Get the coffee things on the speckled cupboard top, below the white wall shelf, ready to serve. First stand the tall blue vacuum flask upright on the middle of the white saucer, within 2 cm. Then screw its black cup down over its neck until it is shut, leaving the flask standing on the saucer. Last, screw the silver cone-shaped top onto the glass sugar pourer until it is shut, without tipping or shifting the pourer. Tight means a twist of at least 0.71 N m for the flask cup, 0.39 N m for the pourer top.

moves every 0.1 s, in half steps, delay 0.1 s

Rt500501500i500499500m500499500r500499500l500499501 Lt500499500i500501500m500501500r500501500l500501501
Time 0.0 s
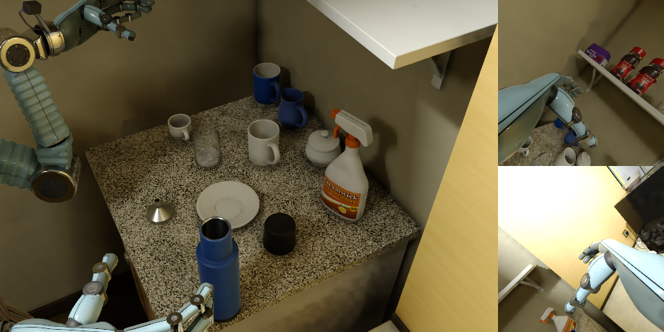C544 R469632337541508591591495459108t516523626i525655627m507655627r489656622l472656603e392700290 L444627486597518487486505401108t516477626i525345627m507345627r489344622l472344603e396697446

R506512504500498500500t500502500r500495500l500497502 L507510493t500492502i500512500m500512500r500512500l500507503e493512509
R519530511500496500500t500508502i500494502m500497501 L523526482t500490502l500509503e480530524
R530550518504490502500t500502501i500498501m500499501 L538542473508508495500t500490500i500505500m500505500r500505500l500506501e457556542
R534568527506478506500t500507502i500494502m500496501 L549554466515518491500t500495500i500503500m500503500r500502500e435576559
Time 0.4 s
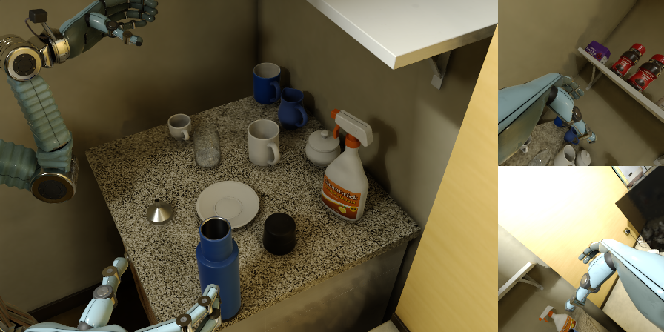C544 R472636339539508592592495461108t516528627i525652628m507653628r489651622l472653605e391702292 L448631483598518487485506401097t516469628i525356627m506356627r489355622l472353607e394700448

R531576536506472506500t500500499i500499499m500497499l501498502 L551560464519522486500t500497501i500505501m500503500e419576571
R529578538506470504500m500498499 L549558464523522486500t500501499i500501500m500501500e416564573
R525580540506470502500l501499501 L547556464525524488500t500499499i500501500m500501500e420544575
R522580544504470502500l500502499 L547554466527524490500t500499498i500498499m500499500e427528568
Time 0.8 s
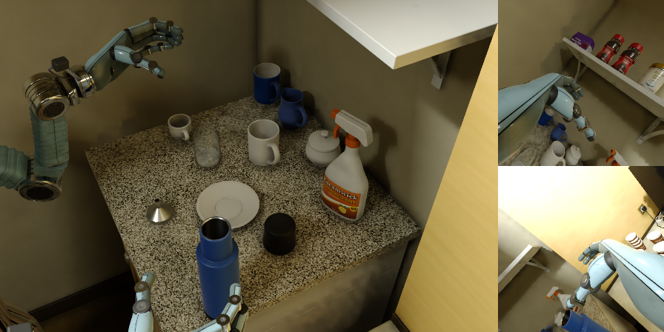C544 R478653347518504598598500482105t516529627i525650628m506650627r489651622l473651607e388712298 L459643474596512475473524407092t516467628i525358628m506357627r489356622l472353606e378715462

R518578549498472500500 L544550468527520492500e441520545
R516578549494476498500 L541548467530518494500e457520517
R512576551492482497500 L541544467532518497500e469514511
R508574554488486495500 L540542469532516499500e480504520
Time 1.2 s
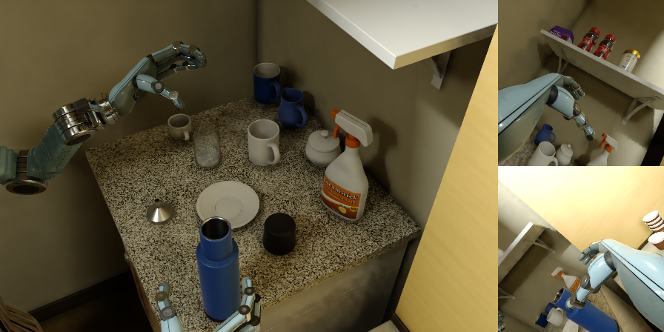C544 R482671358498506600600499503105t516528627i525650628m506650627r489651622l473652606e388719305 L469655466592514464461545419092t516465627i525357627m506357627r489356622l472353606e365721472

R503570558486488495500 L538538471530516502500
R501568560486492495500 L536536473531514506500
R497558558490494495500 L536530473533512509500
R494544555494496498500 L534530473533512511500
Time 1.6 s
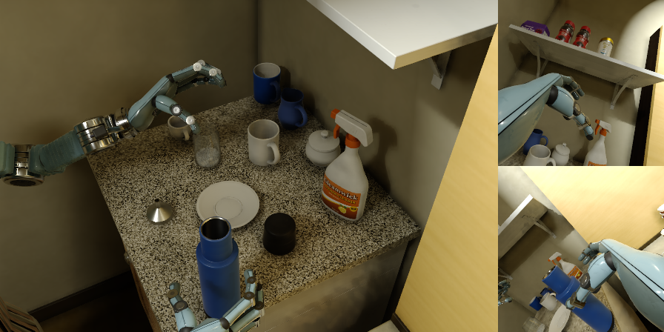C544 R482687371490515598599495511105t516528627i525650628m506650627r489651622l473652606e387724312 L478664459587527458451561437092t516465627i525357627m506357627r489356622l472353606e362720477

R495526539 L534528473531512514500
L532526473529510516500
L530524474530510518500
L530522476530512518500e524434546
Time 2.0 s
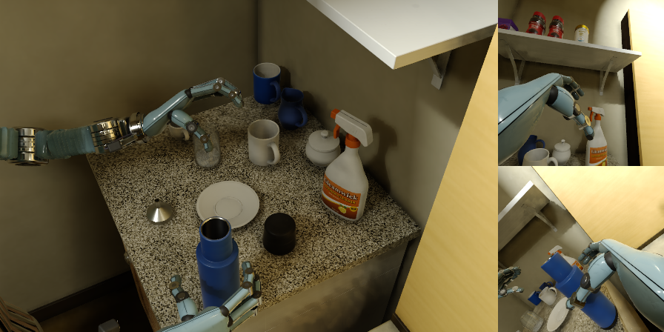C544 R481692377489517598599495512105t516528627i525650628m506650627r489651622l473652606e386727315 L484671454581543459442567454092t516465627i525357627m506357627r489356622l472353606e365712485

L530522478528512520500e526426544
L530522478528510522500e531426536
L530520476526510522500e532424528
R500500500 L530520478526512522500
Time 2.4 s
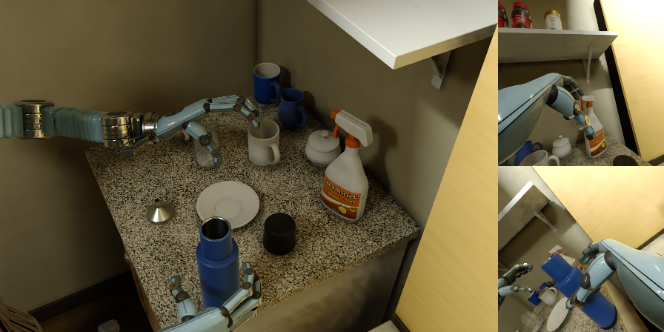C544 R481692377489517598599495512105t516528627i525650628m506650627r489651622l473652606e386727315 L491679448568565465427564476092t516465627i525357627m506357627r489356622l472353606e370698493

L528520478526512522500
L528522478526512524500
L530520476524512524500
L530520476524512524500
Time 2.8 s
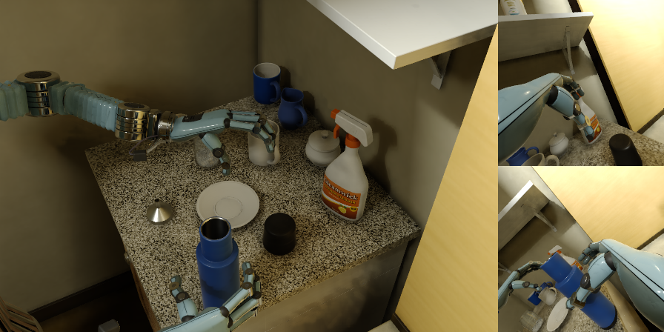C544 R481692377489517598599495512105t516528627i525650628m506650627r489651622l473652606e386727315 L497686444552581473415553494092t516465627i525357627m506357627r489356622l472353606e378681496

L528522476524512524500
L528524474522512524500
L530526472522514524500
L532528473522514524500
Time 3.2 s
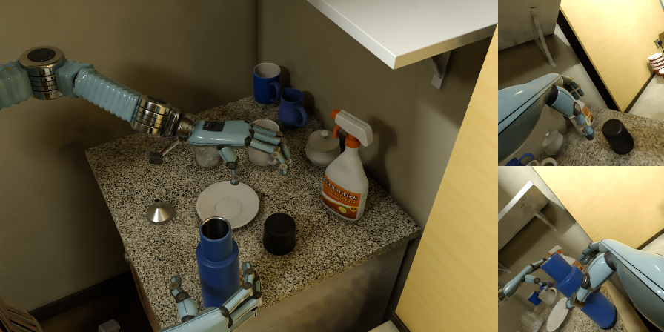C544 R481692377489517598599495512105t516528627i525650628m506650627r489651622l473652606e386727315 L502692439536592482408538508092t516465627i525357627m506357627r489356622l472353606e387664492

L530532476520514524500
L530538476520512524500
L524544478515510515500e535494437
L513554485506504506500e519520464
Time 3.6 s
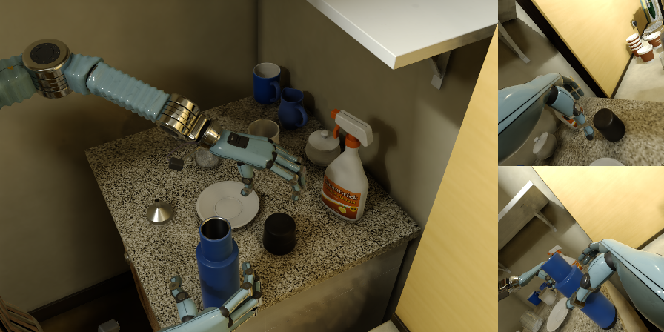C544 R481692377489517598599495512105t516528627i525650628m506650627r489651622l473652606e385727315 L509702434514599495404515523092t516465627i525357627m506357627r489356622l472353606e397652478

L506542494e509524483
L502518498e505510492
hold
hold
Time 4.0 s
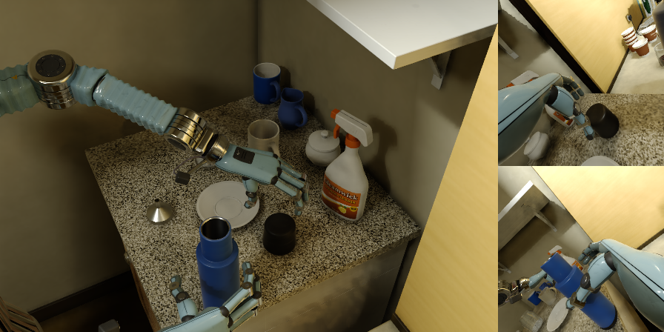C544 R481692377489517598599495512105t516528627i525650628m506650627r489651622l473652606e386727315 L510709433513599497404514524092t516465627i525357627m506357627r489356622l472353606e400655473

hold
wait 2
L498498500
hold
hold
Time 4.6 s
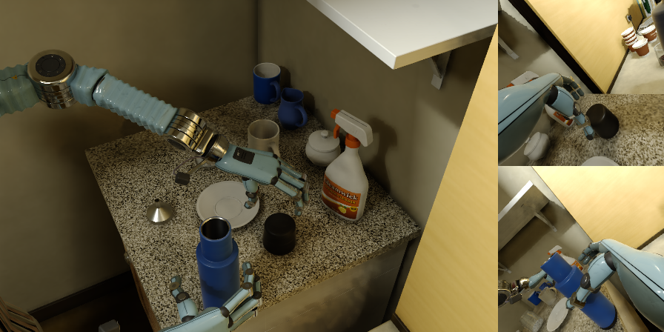C544 R481692377489517598599495512105t516528627i525650628m506650627r489651622l473652606e386727315 L510709433514599497404514524092t516465627i525357627m506357627r489356622l472353606e400655473

hold
R497510514t500499500r500498500l499500500 L502518498500500502500i500501500r500503500l500503500
R496520528t500502500i500498500m500499500 L504536496500500506500t500497501i500503501m500501500
R497526540m500498500 L504544494503500508500t500497500i500503500m500503500
R496530544t500503501i500498501 L506544494503500508500t500496501i500503501m500502500
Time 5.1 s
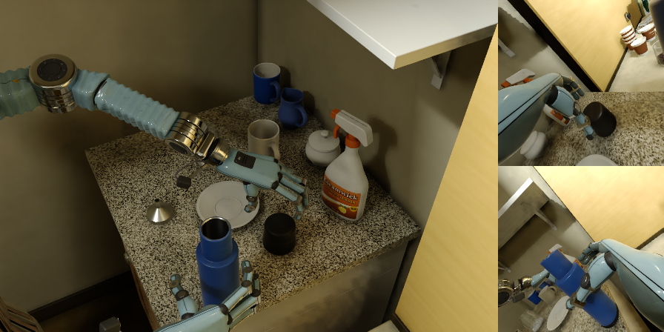C544 R481693379489517598599495512106t516528627i525650628m506650627r489650622l473651607e385728317 L510712432512599497404512524091t516465627i525357627m506357627r489358622l472355607e401658471

R494534547t500501500i500499500l500502498e489520537 L504544496503500508500t500500499i500501500
R494534547t500500499i500500499l499504497 L504536496502500506500t500501500m500501500
R495528541l499504497 L502522498t500501500
R496520530i500501500
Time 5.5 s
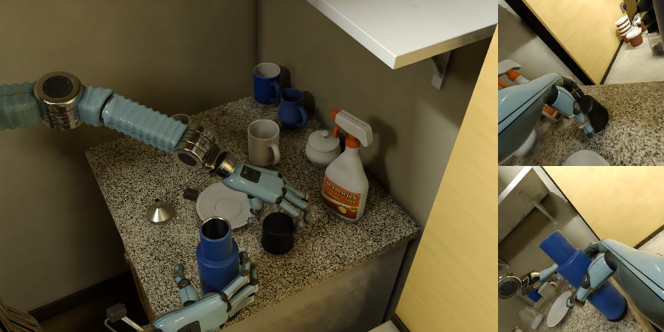C544 R480701390489517598599495512101t516531627i525648628m506649627r489649622l473650608e383732324 L511722431505600499403505525086t516462627i525360627m506359627r489359622l472356606e403664464

R495512516l500501499 L500498500500500500500
hold
Rl500501499
R500498500t500500502i500494500m500494500r500494500l500499501 Lt500495500i500506500m500506500r500506500l500506500
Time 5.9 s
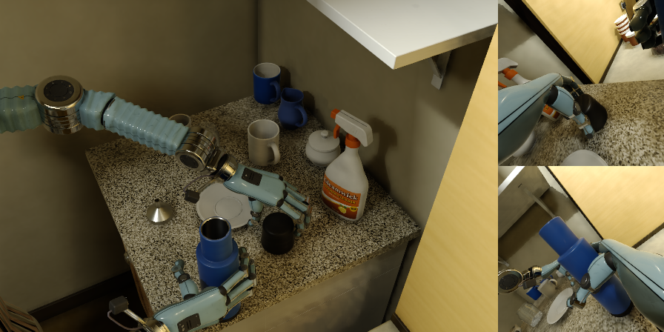C544 R480704394489517598599495512102t516530626i525649628m506649627r489649622l472653605e382733327 L511723431505600499403505525086t516463627i525360627m506360627r489359622l472356606e403665464

Rt500507503i500488500m500488500r500488500 Lt500489501i500512500m500512500r500512500l500512500
Rt500511501i500489500m500488500r500488500 Lt500488501i500512500m500512500r500512500l500511499
Rt500512500i500488500m500488500r500488500 Lt500498500i500501500m500500501r500504500l500503499
Rt500507499i500488500m500488500r500501500 Lt500492501i499505501m500502500
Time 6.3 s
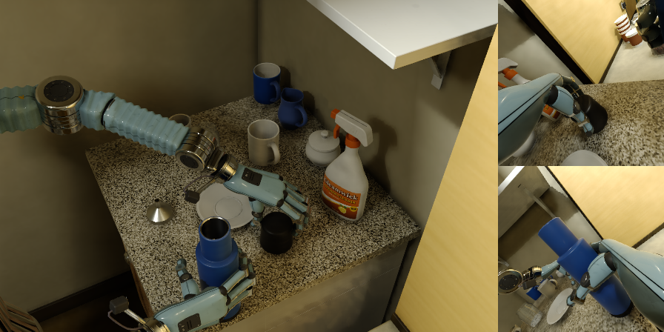C544 R480704394489517598599495512085t516536628i525638628m506638627r489639622l472653606e382733327 L511723431505600499403505525075t516457628i525366627m506366627r489370622l472368606e403665464

Ri500490500m500495500r500503500 Lt500485501i499511501m500505500
Rt500498498i500495500l500501499 Lt500483501i499513501m500507500
Rt500495500i500499500m500498500r500499500 Lt501483500i499516500m500510499r500502500l500502500
Rt500503502i499494500m500495500l500499500
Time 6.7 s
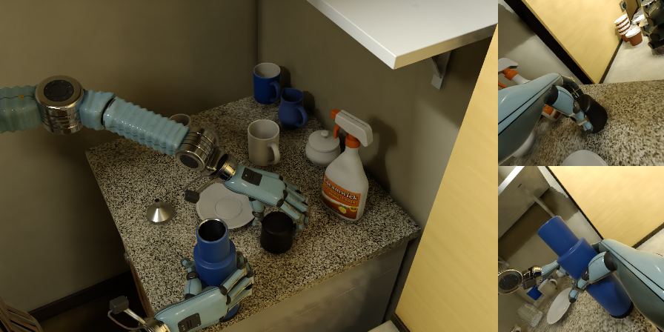C544 R480704395489517598599495512073t516540627i525628627m506630627r489639622l472652606e382733327 L511723431505600499403505525072t516453628i525365627m506364628r489370622l472367606e403664464

Rt500513502i499490500m500493499r500497501 Lt501486500
Rt500515502i499490500r500496500l500501499 Li499517500m500511499r500503500
Rt500513500i500490499m500494499r500497500
Rm500493499r500497500
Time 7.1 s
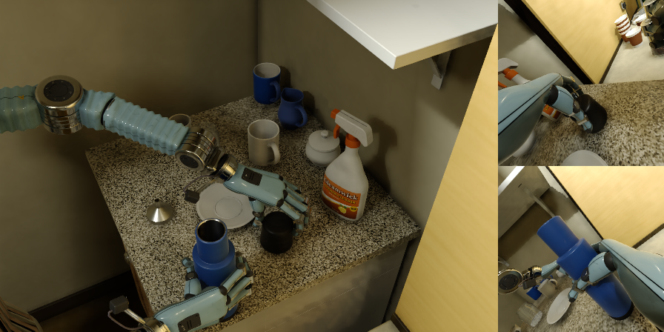C544 R480704394489517598599495512066t516543629i524625628m506627627r489635623l473650608e382733327 L511723431505600499403505525071t516452628i525365627m506364627r489371622l472369606e403664464

Rr500497500
Ri499489500
L498496500
R498494500 L498476502500494498500
R498486500 L498450502500486496500
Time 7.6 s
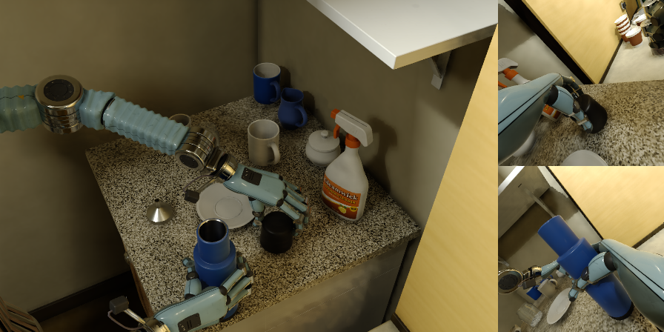C544 R480704395489517598599495512067t516543628i524625627m506628627r489633622l473651607e382733327 L511723431505600499403505524071t516452629i525365627m506365627r489371622l472369606e403664464

R498482500 L496424500502478494500
R498482500 L496408500502474494500e498424504
R500480500 L496400500502474494500e496426498
R500480500 L494400500500472494500e495432492
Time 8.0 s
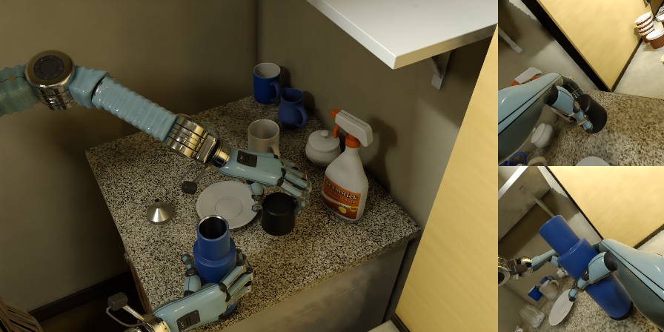C544 R480702395489517598599495512067t516543628i524625627m506628627r489633622l473650607e383733327 L511708431509600500401509510071t516452629i525365627m506365627r489371622l472369606e402651466

R498480502 L494400500500472494500
R498480506 L496400500502472494500
R500480526498502498500i500489500r500497500l499502498 L496400498501472492500
R500482548498504498500 L496402498502472494500
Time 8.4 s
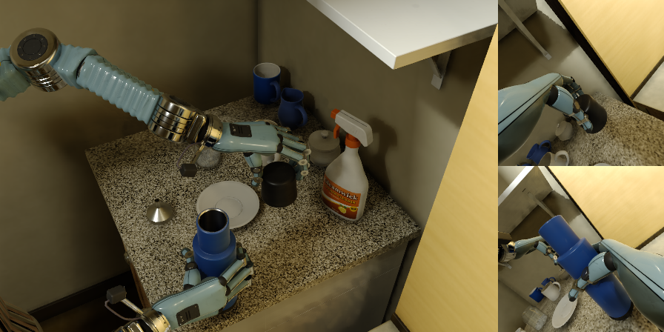C544 R480697396489517598599495512067t516543628i524625627m506628627r489633622l473650607e385732327 L511683432515599504402515486071t516452629i525365627m506365627r489371622l472369606e401638464

R500488572500506500500 L492404503502472494500e497450458
R501492590500508500500 L490406505502472494500e494450454
R502496598500508498500e513512583 L487412509500470496500
R502498600500508498500e517504561 L481420514500466498500
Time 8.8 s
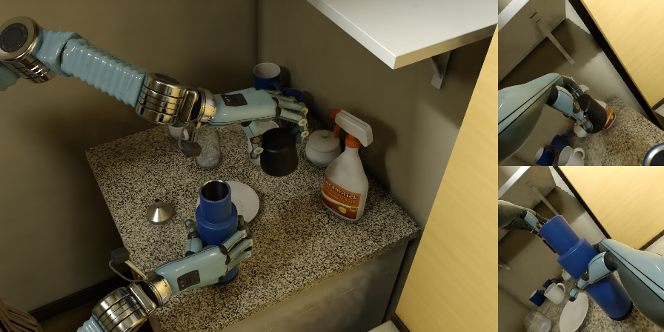C544 R481695413494517598600495507067t516543628i524625627m506628627r489633622l472650608e389735340 L510662433519598508409520465071t516452629i525365627m506365627r489371622l472369606e400627455

R502498600500508500500e524498546 L473434516500466498500
R502496598500508500500t499511501l500504497e526494546 L470446520498466500500
R502498600498508500500e526492550 L464460529496466502500
R500498600498508500500e528490554 L460472531496466504500
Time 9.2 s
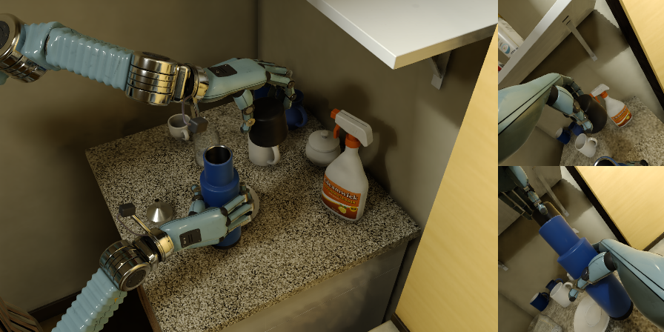C544 R482695435500517599600495501065t516544629i525625627m506628627r489633622l472652607e393735352 L504649437517598511421520442071t516452629i525365627m506365627r489371622l472369606e399620446

R500498600500508500500l500499501e529486556 L458484531496468504500
R502500594500508500500e526484554 L459492533496470504500
R502510574498506500500e519488541 L459494535496472506500
R500522550498504500500e508494523 L459498533497472508500
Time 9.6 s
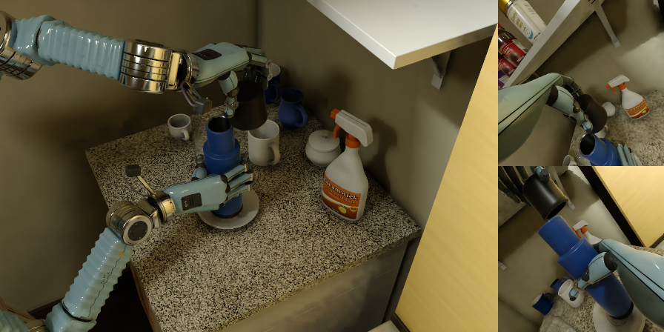C544 R483695456506517598600495495064t515545629i525625627m506628627r489633622l472652606e399732364 L495645444512599511437516424071t516452629i525365627m506365627r489371622l472369606e397618444

R500530524e504498500 L462502529496474506500t502486500i498517501r500503500
R498532506e507500481 L464508527494476506500
R500524498e506500477 L472518524494480506500
R500514500e507498485 L479528518496484504500
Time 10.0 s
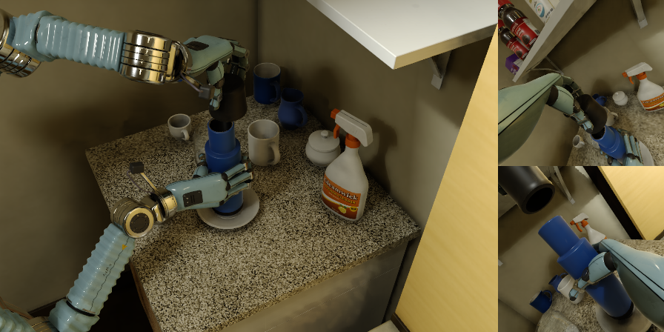C544 R483702461507517598600495494064t515545629i525625627m506628627r489633622l472652606e401731366 L487646451506599509452510413071t517452629i525365628m506365627r489372622l472369606e397617444

R500506500e505498492 L487532511496490504500
Re502500496 L493530507496494502500
L494530504496496502500
L494528504496496502500
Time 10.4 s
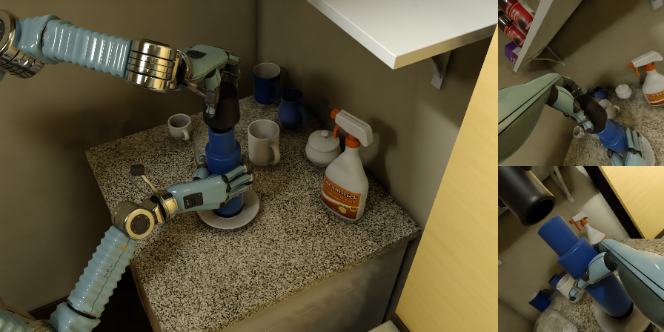C544 R483703461507518598600495494064t516545629i525625627m506628627r489633622l472652606e402731364 L484653453503600506459507409071t517452629i525365628m506365627r489372622l472369606e398619447

L496516502498498502500
R498502498
hold
hold
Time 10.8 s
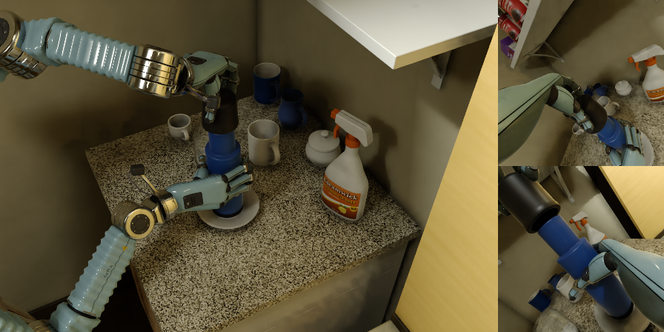C544 R483703461507518598600495494064t516545629i525625627m507628627r489633622l472652606e402731364 L483656453502600505460505409071t517452629i525365628m506365627r489372622l472369606e398620448

L502506498504500500500
L502512498508500499500
L502518498
L500524500
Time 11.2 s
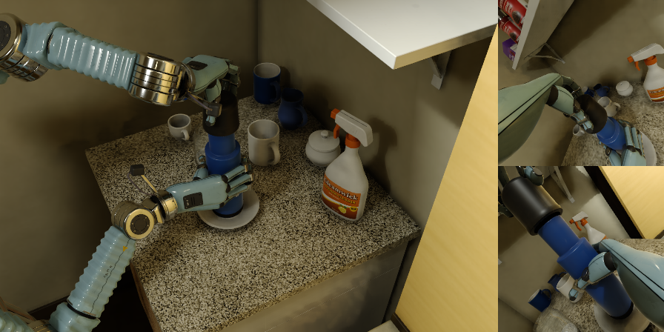C544 R483703461507518598600495494064t516545629i525625627m507628627r489633622l472652606e402731364 L484657453502600508460508409071t517452629i525365628m506365627r489372622l472369606e399621447

L500534500
L500540500
L500540500
L500536500
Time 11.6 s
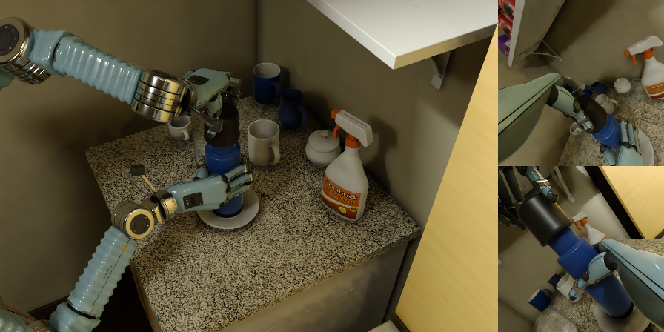C544 R483703461507518598600495494064t516545629i525625627m507628627r489633622l472652606e402731364 L484666453502600508460509409071t517452629i525365628m506365627r489372622l472369606e400624449

L498526500t499486500r500501501
L498518500
L500508500
Lr500503500
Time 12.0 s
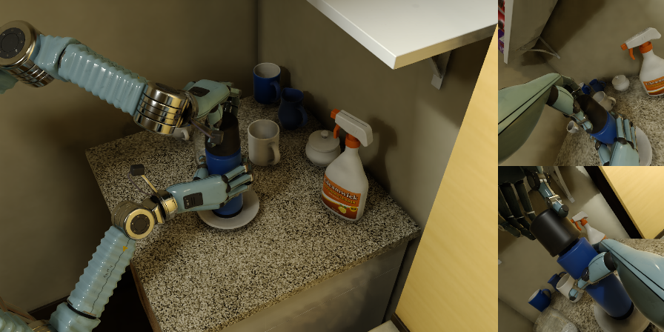C544 R483703461507518598600495494064t516545629i525625627m507628627r489633622l472652606e402731364 L484671453502600509460509409070t516452629i525365628m506365627r489372623l472369606e401626451

hold
hold
L498500502500532500500
L496502502500564500500e454458608
L493502507498578500500
